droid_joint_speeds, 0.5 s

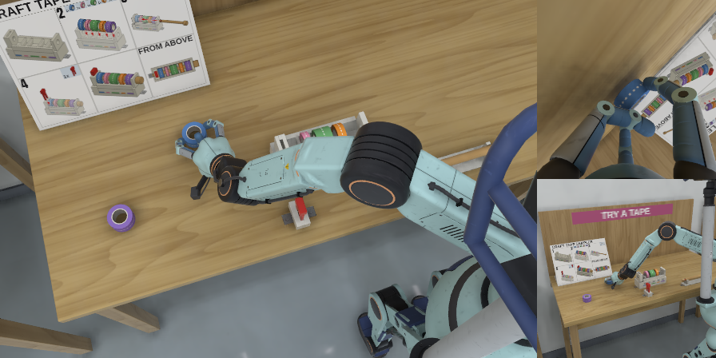R joints -51 58 84 -114 34 134, 521 511 22, 76 22 -61, 57 22 79, 52, tips 0 28 102, 33 16 148, -33 16 148. Torso joints 291. Base. Camera -21 514 1189, 32 -11 -94, -29 -96 1

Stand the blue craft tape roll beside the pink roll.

[-0.11, -0.11, -0.11, 0.89, 0.28, -1.31, 0.74, 0.000, 0.000, 0.000, 0.000, 0.000, 0.000, 0.000, 0.000, 0.000, 0.000, 0.000, 0.000, 0.000]
